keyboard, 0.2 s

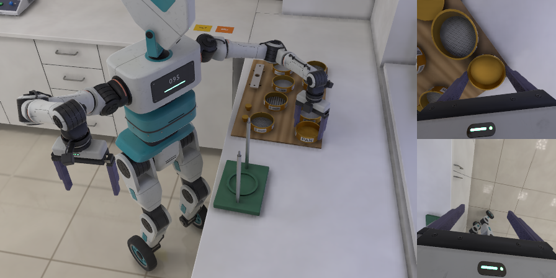R -345 913 797, 0 100 0, -99 0 15, 128. L 385 1225 1365, 0 100 0, 72 0 -69, 106. Base. Camera 1265, -2 68 73, 100 3 0

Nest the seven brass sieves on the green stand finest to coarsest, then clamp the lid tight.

L> x13
